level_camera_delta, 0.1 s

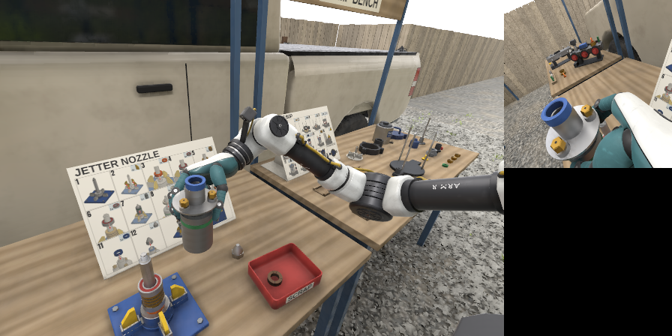R -90 290 361, -2 51 -86, -100 0 3, 50, tips 14 12 125, 24 77 125, 6 78 125, -10 43 56, -22 42 51. Base. Camera 1377, 2 47 88, 100 -5 0

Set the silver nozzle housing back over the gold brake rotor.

R449484490500516500485t508545487i498478495m499478493r500500500l500500500 B500500500
